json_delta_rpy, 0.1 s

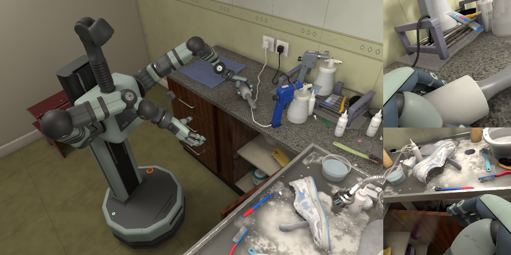R 507 -24 1031, 26 80 -54, 78 -51 -36, 81, tips 13 -10 103, 18 89 104, 3 90 105, -11 90 102. L 463 560 799, 45 -35 -82, -76 -64 -15, 43, tips 13 -11 105, 18 -69 105, 4 -65 105, -10 -63 102. Camera 940 -646 1713, -44 60 -66, 86 51 -11

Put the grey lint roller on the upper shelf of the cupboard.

{"left": {"position": {"x": 0.9, "y": -2.5, "z": 5.2}, "rotation": {"roll": 0.1, "pitch": -0.4, "yaw": 0.0}, "grip": 0.31, "thumb": {"thumb_x": 0.5, "thumb_y": -4.3, "thumb_z": -1.6}, "index": {"index_x": 0.0, "index_y": 3.2, "index_z": -0.7}, "middle": {"middle_x": 0.0, "middle_y": 1.9, "middle_z": -0.3}}}
